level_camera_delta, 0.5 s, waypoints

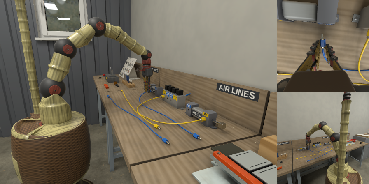R 77 308 1245, 7 100 4, 44 1 -90, 16. Base. Camera 365, 0 25 97, 100 0 0

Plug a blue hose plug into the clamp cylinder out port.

R510508501495513506484 B500500500
